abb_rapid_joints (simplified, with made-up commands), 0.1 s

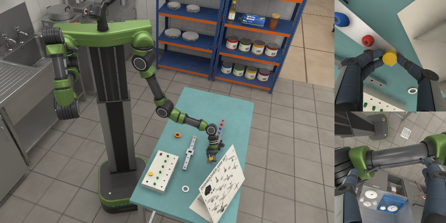R joints -4 81 128 -3 110 2, 253 -200 1659, 0 0 -100, 100 0 0, 126, tips 0 -75 146, 12 74 147, -12 74 147. L joints 58 17 68 35 -63 117, 409 640 947, 0 0 -100, 100 10 0, 25, tips 0 22 144, 12 -21 146, -12 -20 146. Torso joints 844. Base. Camera 1488 93 2451, -72 15 -68, 17 98 3
T_ROB_R: MoveAbsJ [-4.3,81.2,128.5,-3.0,110.4,2.3], v10, fine, tool0;
T_ROB_R: g_MoveTo 126.1;
T_ROB_R: Set_thumb [0.0,-74.9,145.6];
T_ROB_R: Set_index [11.5,73.6,146.7];
T_ROB_R: Set_middle [-11.5,73.6,146.7];
T_ROB_L: MoveAbsJ [58.1,17.0,68.2,34.9,-62.9,117.3], v10, fine, tool0;
T_ROB_L: g_MoveTo 25.2;
T_ROB_L: Set_thumb [0.0,21.8,144.3];
T_ROB_L: Set_index [11.5,-21.1,145.8];
T_ROB_L: Set_middle [-11.5,-19.9,145.8];
Set_torso [844.1];
Set_base [0.0,0.0,0.0];

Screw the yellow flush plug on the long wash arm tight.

T_ROB_R: MoveAbsJ [-4.3,81.1,128.4,-2.9,110.5,2.3], v10, fine, tool0;
T_ROB_L: MoveAbsJ [58.1,17.1,68.1,35.1,-63.1,117.0], v10, fine, tool0;
T_ROB_L: g_MoveTo 31.1;
T_ROB_L: Set_thumb [0.0,23.7,144.3];
T_ROB_L: Set_index [11.5,-24.1,145.9];
T_ROB_L: Set_middle [-11.5,-22.8,145.9];
Set_base [0.0,0.3,0.0];
